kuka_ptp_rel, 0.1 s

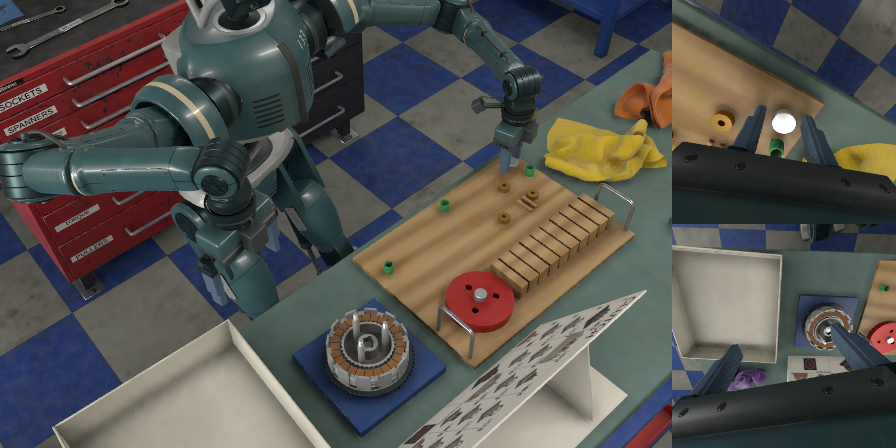R joints -7 118 26 105 -58 99 -155, 360 -389 1187, 0 0 -100, 0 100 0, 110. L joints 57 57 -62 97 73 -91 35, 465 324 893, 0 0 -100, -1 100 0, 45. Torso joints 416. Base. Camera 902 -828 2032, -43 51 -74, 81 59 -6

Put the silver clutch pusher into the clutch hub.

L: PTP_REL {A1 -0.01, A2 -0.07, A3 -0.04, A4 -0.10, A5 0.00, A6 0.04, A7 -0.06}
L: GRIP(4.6)
